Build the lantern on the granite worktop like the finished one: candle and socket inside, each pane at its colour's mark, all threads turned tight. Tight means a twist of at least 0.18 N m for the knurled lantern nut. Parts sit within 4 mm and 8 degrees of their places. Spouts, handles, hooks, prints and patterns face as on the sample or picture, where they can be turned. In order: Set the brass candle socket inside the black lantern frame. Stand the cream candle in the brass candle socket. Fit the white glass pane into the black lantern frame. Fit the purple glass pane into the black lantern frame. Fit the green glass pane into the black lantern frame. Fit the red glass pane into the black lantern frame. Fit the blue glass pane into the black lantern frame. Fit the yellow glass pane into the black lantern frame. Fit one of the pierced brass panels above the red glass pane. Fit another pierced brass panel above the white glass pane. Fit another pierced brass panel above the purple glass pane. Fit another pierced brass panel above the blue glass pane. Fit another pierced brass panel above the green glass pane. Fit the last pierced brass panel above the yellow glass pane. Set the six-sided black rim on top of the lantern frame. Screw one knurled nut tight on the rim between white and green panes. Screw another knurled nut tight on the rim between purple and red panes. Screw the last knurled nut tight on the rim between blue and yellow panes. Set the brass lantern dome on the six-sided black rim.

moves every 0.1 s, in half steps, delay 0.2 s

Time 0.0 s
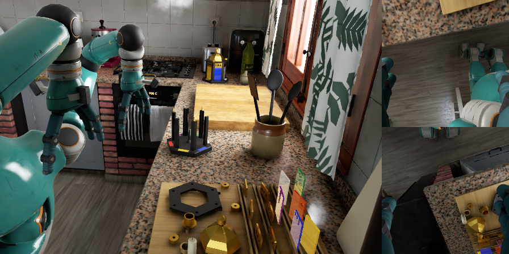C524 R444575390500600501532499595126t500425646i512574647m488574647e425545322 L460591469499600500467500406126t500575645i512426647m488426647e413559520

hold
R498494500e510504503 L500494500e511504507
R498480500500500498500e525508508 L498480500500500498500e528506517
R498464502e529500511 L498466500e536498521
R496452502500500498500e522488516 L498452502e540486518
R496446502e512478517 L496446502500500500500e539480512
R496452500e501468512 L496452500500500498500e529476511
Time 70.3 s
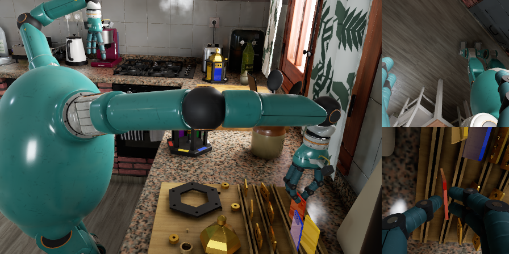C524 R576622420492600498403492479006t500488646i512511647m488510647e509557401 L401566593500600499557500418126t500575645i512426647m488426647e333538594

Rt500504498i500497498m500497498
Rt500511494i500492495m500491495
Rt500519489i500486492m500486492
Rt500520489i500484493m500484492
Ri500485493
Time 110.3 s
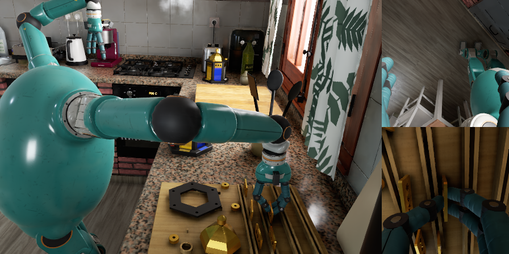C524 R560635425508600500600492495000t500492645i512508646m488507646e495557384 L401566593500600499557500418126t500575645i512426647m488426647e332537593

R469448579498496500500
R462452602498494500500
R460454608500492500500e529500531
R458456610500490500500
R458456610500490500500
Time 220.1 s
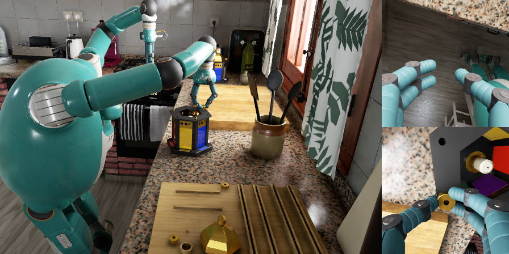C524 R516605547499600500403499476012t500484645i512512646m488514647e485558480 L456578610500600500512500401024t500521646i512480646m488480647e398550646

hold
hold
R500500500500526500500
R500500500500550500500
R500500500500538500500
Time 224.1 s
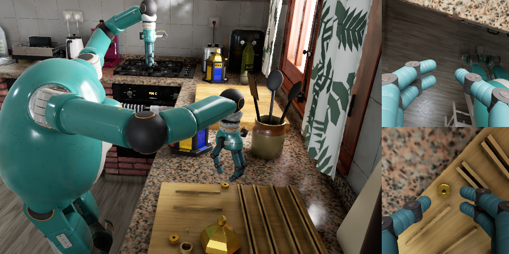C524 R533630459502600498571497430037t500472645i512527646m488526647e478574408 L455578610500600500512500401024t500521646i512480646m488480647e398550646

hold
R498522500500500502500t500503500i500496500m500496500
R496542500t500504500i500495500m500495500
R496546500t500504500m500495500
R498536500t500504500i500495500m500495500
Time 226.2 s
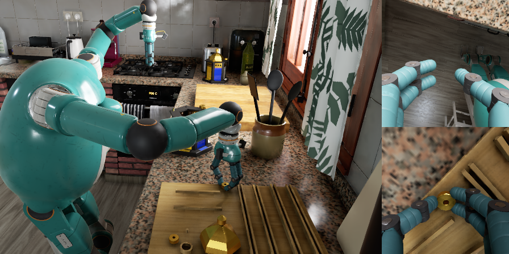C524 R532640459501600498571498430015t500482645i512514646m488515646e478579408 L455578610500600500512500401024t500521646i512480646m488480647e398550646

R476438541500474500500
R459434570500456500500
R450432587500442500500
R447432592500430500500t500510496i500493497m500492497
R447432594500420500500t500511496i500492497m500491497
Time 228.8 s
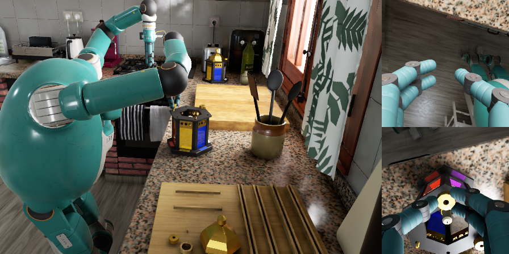C524 R487602539500600501525499597014t500483645i512514646m488514646e489559465 L455578610500600500512500401024t500521646i512480646m488480647e398550646

R500512500
R500508500
hold
hold
R500502500500546500500
R500500500500592500500
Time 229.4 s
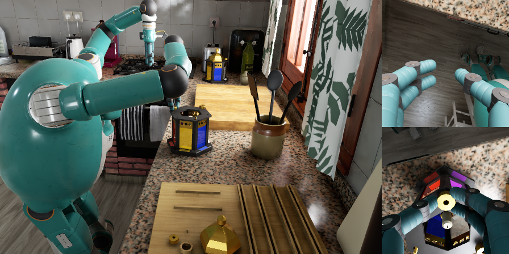C524 R487604539501600501525499597014t500483645i512514646m488514646e489560465 L455578610500600500512500401024t500521646i512480646m488480647e398550646

R500500500500610500500
R500502500500610500500
R500502500500608500500
R500500500500610502500e494478501
R500502500500610502500
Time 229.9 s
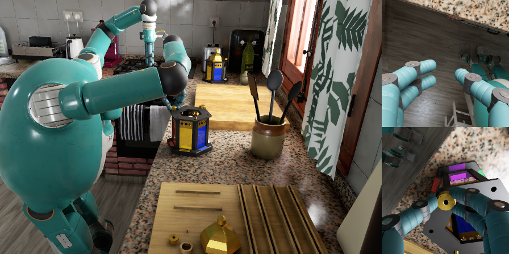C524 R487604539502600501584498554014t500483645i512514646m488514646e489558465 L455578610500600500512500401024t500521646i512480646m488480647e398550646

R500502500500608500500
R502500500500610500500
R502502500500610500500
R502502500500610500500
R502502500500610502500
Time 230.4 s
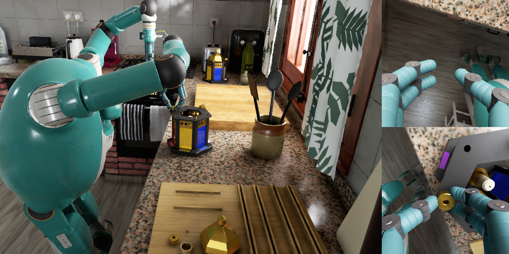C524 R487604539502600499589498455014t500483645i512514646m488514646e487553465 L455578610500600500512500401024t500521646i512480646m488480647e398550646

R502502500500610502500e494480499
R502502498500610500500
R502502498500610500500
R502502498500610500500
R502502498500608500500
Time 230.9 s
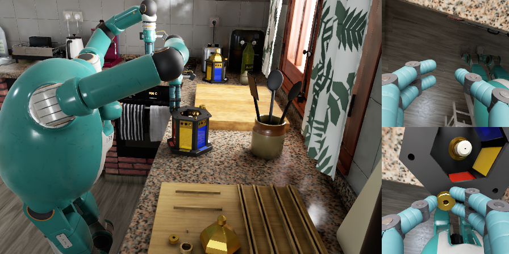C524 R487604539500600499507499400014t500483645i512513646m488514646e485548465 L455578610500600500512500401024t500521646i512480646m488480647e398550646

R500502498500610500500e488472501
R500502498500610500500
R500502498500610500500
R500502498500608502500
R500502498500608502500
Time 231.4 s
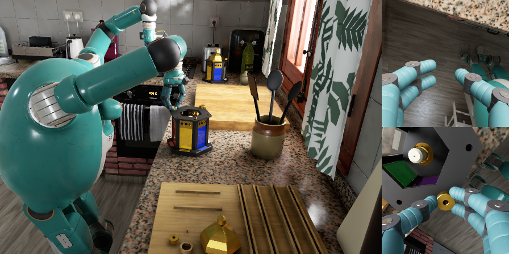C524 R487604539499600499418499443014t500482645i512513646m488514646e483541465 L455578610500600500512500401024t500521646i512480646m488480647e398550646

R500502498500608500500
R500502498498610500500
R500502498500610500500
R500502498500610500500e478466504
R500502498500610500500
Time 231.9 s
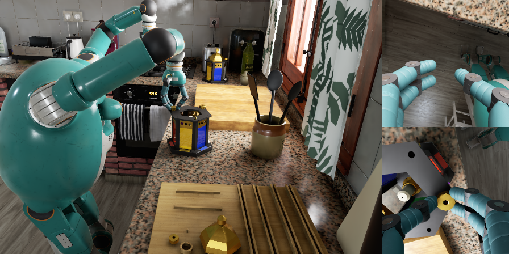C524 R487604539499600500409499541014t500483645i512513646m488514646e480535465 L455578610500600500512500401024t500521646i512480646m488480647e398550646

R500502498500602500500
R500502498500562500500
R500502498500522500500
hold
hold
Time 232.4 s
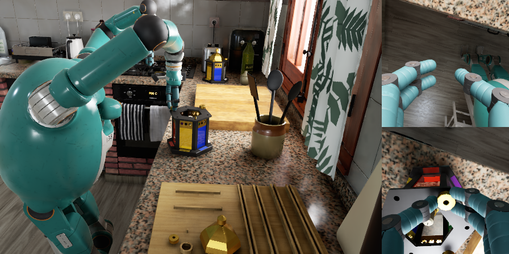C524 R487604539500600502475499597014t500483645i512513646m488514646e474528466 L455578610500600500512500401024t500521646i512480646m488480647e398549646

R500500500498496500500t500510496i500492497m500492497
R500498500498494500500t500504499i500497499m500497499
R500496500498492500500t500499500i500501500m500501500
R500494500498486500500t500498500i500502500m500502500
R500496500498452498500t500497500i500503500m500503500
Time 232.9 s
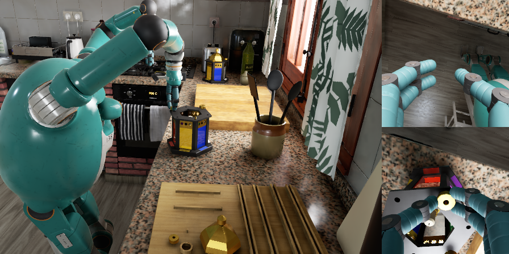C524 R487604539500600501475499597015t500483645i512514647m488515646e474528467 L455578610500600500512500401024t500521646i512480646m488480647e398549646

R500498500500414498500t500496500i500503500m500504500
R500500500500398500500t500494500i500507500m500507500
R500500500500396500500t500497500m500507500
R500500500500396500500m500504500
R500500500500396500500m500501500
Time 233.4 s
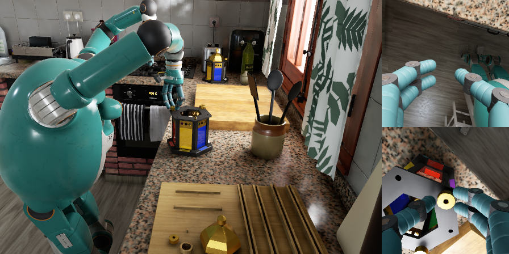C524 R487604539500600500428501569025t500478645i512519647m488520647e477532466 L455578610500600500512500401024t500521646i512480646m488480647e398549646

R500500502500396500500
R500500502500394500500
R500500500500396500500
R500500500500396500500e510518499
R500500500500394500500
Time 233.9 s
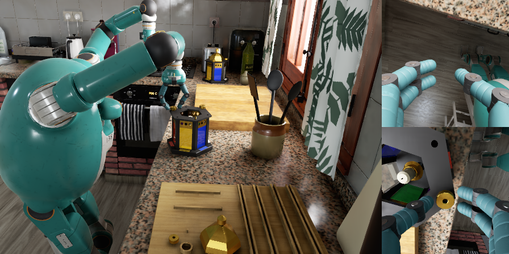C524 R487603539500600500402500478030t500476645i512524647m488523647e482539464 L455578610500600500512500401024t500521646i512480646m488480647e398549646

R500502500500394500500
R500500502500396500500
R500500500500396500500
R500500500500396500500
R498502500500396500500
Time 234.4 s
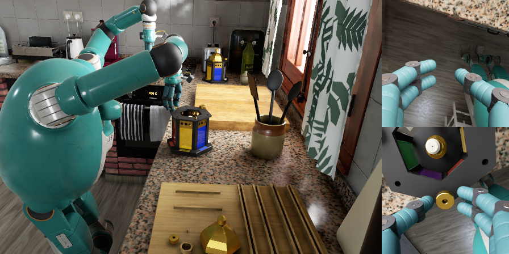C524 R487604539500600500465500406030t500476645i512524647m488523647e485545464 L455578610500600500512500401024t500521646i512480646m488480647e398550646

R500500500500396500500e504514500
R500500500502396500500
R500500500502396500500
R500502500500396500500
R500500500500396498500
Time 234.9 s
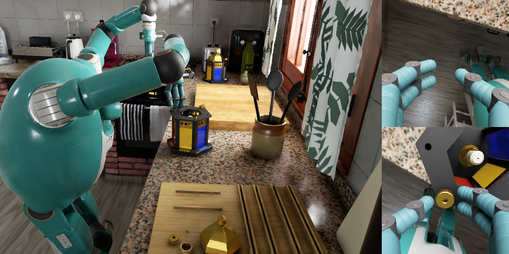C524 R487603539500600500559500419030t500476645i512524647m488523647e487550464 L455578610500600500512500401024t500521646i512480646m488480647e398550646

R500500500500394500500
R500500500500394500500
R500500500500396500500
R500500500500396500500
R500500500500396500500
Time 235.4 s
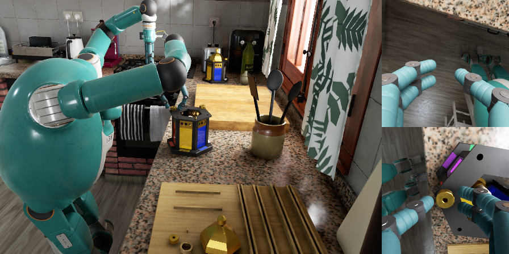C524 R487604539500600500600500505030t500476645i512524647m488523647e488556465 L455578610500600500512500401024t500521646i512480646m488480647e398550646

R500500500500396500500e502508502
R500500500500394498500
R500500500500394498500
R500500500500404500500
R500502500500440500500
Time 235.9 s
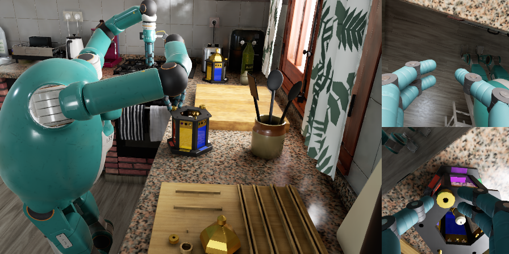C524 R487604539500600500551500586030t500476645i512524647m488523647e489559465 L455578610500600500512500401024t500521646i512480646m488480647e398550646

R500500500500478500500
hold
R500500500
Rt500504500i500495500m500495500
R500504500500504500500t500512500i500487500m500487500
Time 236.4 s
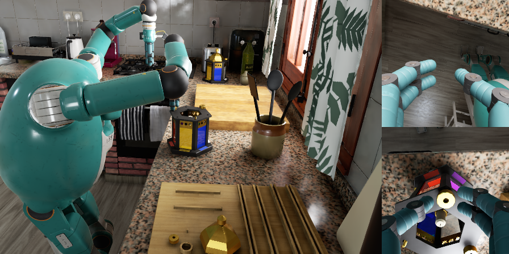C524 R487603539500600500506500600030t500476645i512524647m488523647e489561466 L455578610500600500512500401024t500521646i512480646m488480647e398550646

R500504498500506500500t500507500i500493500m500494500
R500504498500506500500t500504499i500496499m500497499
R500502500500506500500t500507496i500495497m500495497
R502502502500506500500t500513494i500491495m500490495
R500502502500506500500i500491496
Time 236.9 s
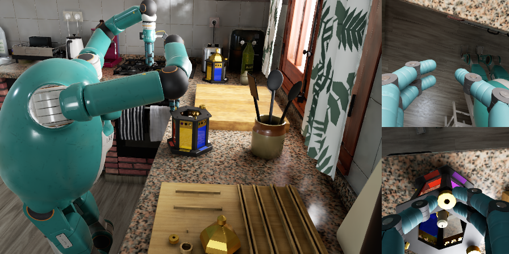C524 R487604539500600500510500599018t500482646i512517647m488518647e489561465 L455578610500600500512500401024t500521646i512480646m488480647e398550646

R500500500500506500500t500514494i500490496m500489496
R500500500500512500500t500514495
R500500500500548500500
R500500500500586500500
R502500502500602500500
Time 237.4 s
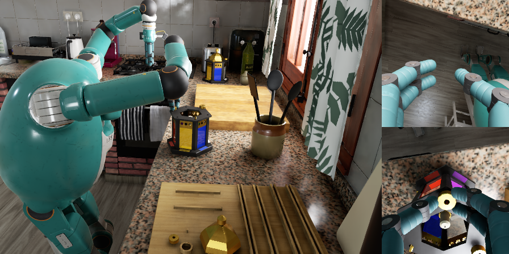C524 R487604539500600500522500598016t500483645i512515646m488516646e489561465 L455578610500600500512500401024t500521646i512480646m488480647e398550646

R502500502500606500500t500511496i500492498m500491498
R502500500500606500500t500510496i500494498m500492498e496482496
R502500500500606500500t500512496i500493498
R502500500500606500500t500513495i500491497m500490496
R504500500502606500500t500514495m500489496
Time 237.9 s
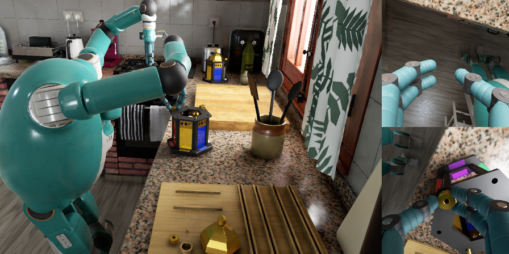C524 R486604539500600499593500538016t500483645i512515646m488516646e489558465 L455578610500600500512500401024t500521646i512480646m488480647e398550646

R504500500500608500500t500514494
R504500498500608500500
R502502498500606500500e495478494
R502502498500606500500
R502500498500606500500
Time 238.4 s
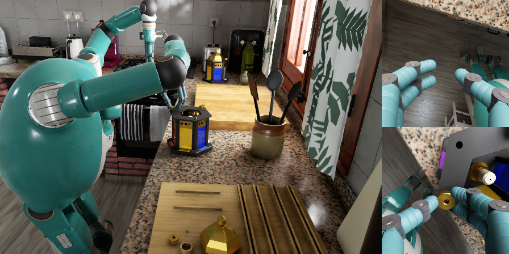C524 R487604539500600500581500442015t500483645i512515646m488516646e488554465 L455578610500600500512500401024t500521646i512480646m488480647e398550646

R502500496500606500500
R502502496500606500500
R502500496498608500500
R502500496498608502500
R500502496500606502500e490474499
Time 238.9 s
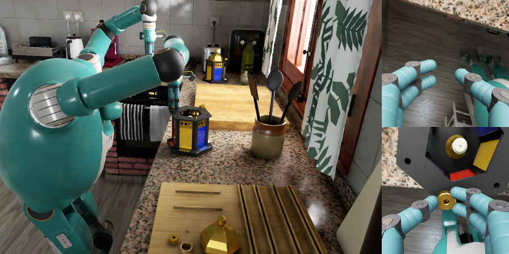C524 R487604539501600500495500400015t500483645i512515646m488515646e486549464 L455578610500600500512500401024t500521646i512480646m488480647e398550646

R500502496500606500500
R500502496498606500500
R500502496498606500500
R500500496500606500500
R500500498500608500500
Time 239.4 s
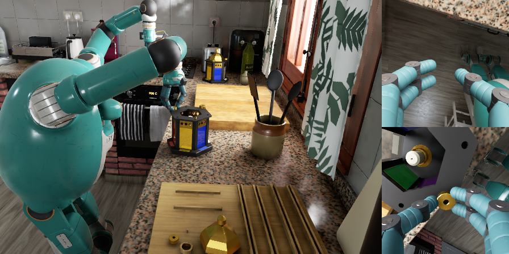C524 R487604539500600500413500451015t500483645i512515646m488516646e483542464 L455578610500600500512500401024t500521646i512480646m488480647e398550646

R498502498500606502500
R498502498500606502500
R498500498500606500500e480468506
R498500498498606500500
R498502500500606500500
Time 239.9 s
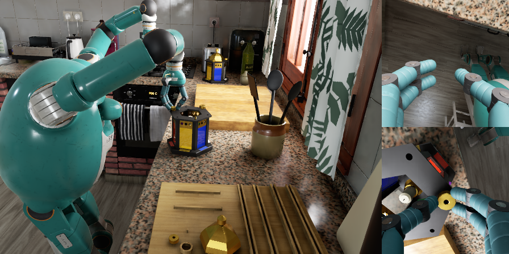C524 R487605539500600500412500547015t500483645i512515646m488516646e480536465 L455578610500600500512500401024t500521646i512480646m488480647e398550646

R500502500500606502500
R500500500500598502500
R500500500500562500500
hold
R500500500500504500500
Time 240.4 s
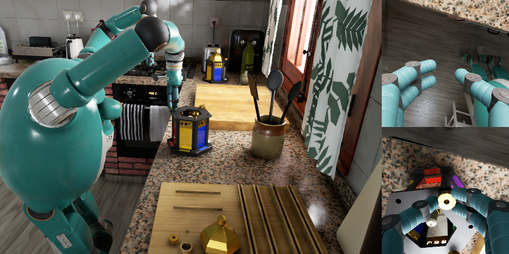C524 R487604539500600500486500599015t500483645i512515646m488516646e475529467 L455578610500600500512500401024t500521646i512480646m488480647e398549646

hold
hold
R500500500500496500500t500510496i500494498m500492497
R500498500500494500500t500504499i500498499m500497499
R500498500500494500500t500499500i500501500m500501500
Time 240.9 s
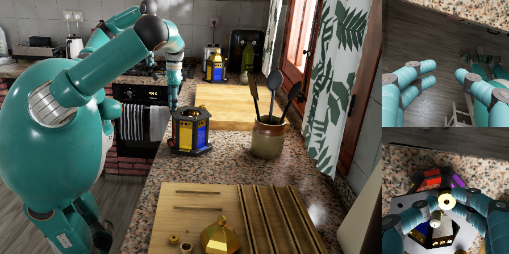C524 R487604539500600500490500599015t500483645i512515646m488516646e474528467 L455578610500600500512500401024t500521646i512480646m488480647e398549646

R500496500500488500500t500498500i500502500m500502500
R500496500500452500500t500497500i500503500m500503500
R500498500500414500500t500496500i500504500m500504500
R500500500500398500500t500495500i500505500m500504500
R500500502500394500500t500497500
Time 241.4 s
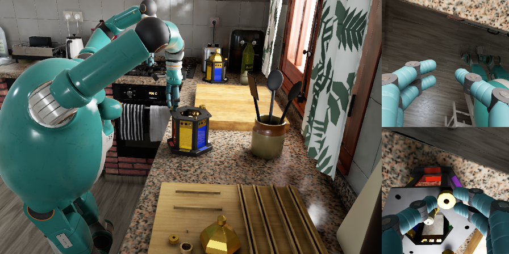C524 R487604539500600500463500593022t500480645i512518646m488519646e475529467 L455578610500600500512500401024t500521646i512480646m488480647e398549646

R500500502500392500500m500502500
R500502500500392500500
R500502500500394500500m500501500
R500500500500394500500e512520495
R500500500500394500500t500499500
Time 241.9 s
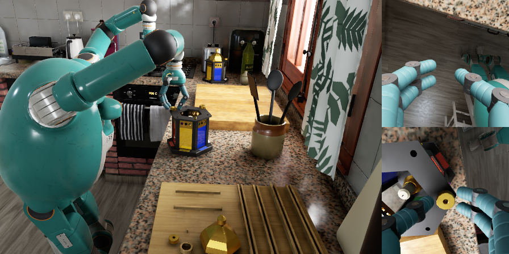C524 R487604539500600500402500518029t500476645i512523647m488522647e481537465 L455578610500600500512500401024t500521646i512480646m488480647e398549646

R500500500500394500500
R500498500502394500500
R500500500500394500500
R500502500500394498500
R500502502500394500500
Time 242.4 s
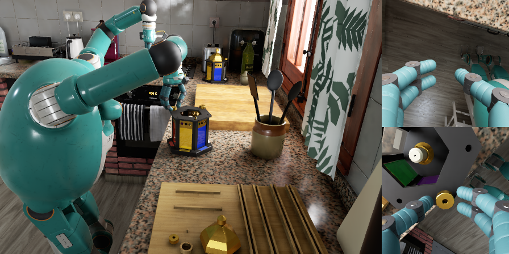C524 R487604539500600500432500427030t500475645i512523647m488523647e484544464 L455578610500600500512500401024t500521646i512480646m488480647e398550646

R500500500500392500500e506516499
R500500500500392500500
R500500500500394500500
R500500500500394500500
R500500500500394500500
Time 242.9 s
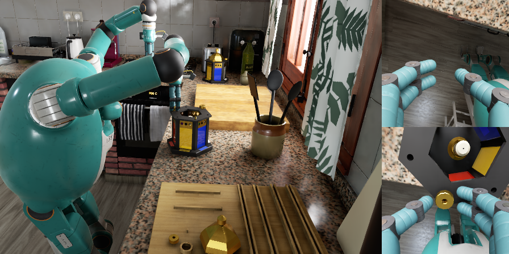C524 R487604539500600500526500403030t500475645i512523647m488523647e486549464 L455578610500600500512500401024t500521646i512480646m488480647e398550646

R498500500500394500500
R500500500500394500500
R500500500500392500500
R500500500500392500500
R500500500500394500500e502510500
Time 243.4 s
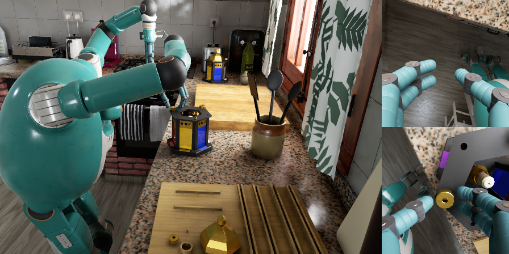C524 R487604539500600500595500470030t500475645i512523647m488523647e488555465 L455578610500600500512500401024t500521646i512480646m488480647e398550646

R500500500500394500500
R500502500500394500500
R500502500500392500500
R500500500500392500500
R500500500500394500500
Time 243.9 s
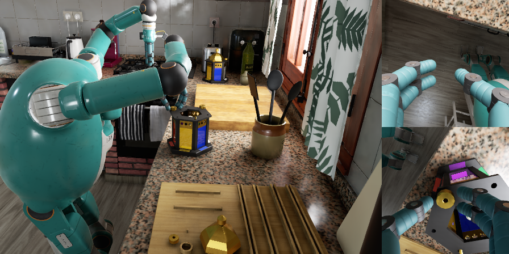C524 R487604539500600500576500565030t500475645i512523647m488523647e489559465 L455578610500600500512500401024t500521646i512480646m488480647e398550646

R500500500500402500500
R500500500500438500500
R500500500500478500500
hold
hold
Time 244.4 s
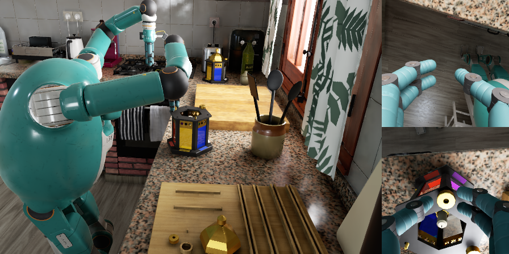C524 R487604539500600500509500600030t500475645i512523647m488523647e489562466 L455578610500600500512500401024t500521646i512480646m488480647e398550646

R500502500500502500500t500504500i500496500m500496500
R500504500500504500500t500511500i500488500m500488500
R500504500500506500500t500511500
R500502500500506500500t500501500i500498500m500499500
R502500500500506500500t500505498i500497498m500497498
R502500500500506500500t500511495i500493496m500493496
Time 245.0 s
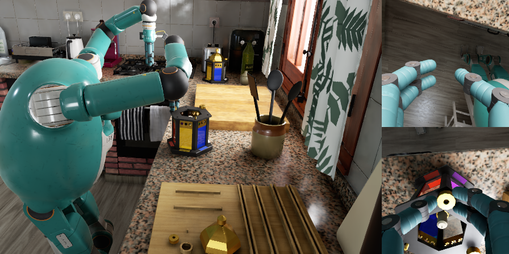C524 R487605539500600500511500599017t500482646i512516647m488516647e489562466 L455578610500600500512500401024t500521646i512480646m488480647e398550646

R500500500500506500500t500515494i500489496m500489496
R500500500500514500500t500509496i500494497m500494498
R500500500500548500500t500510496i500492497m500494498
R500500500500586500500
R500498500500602500500m500493498
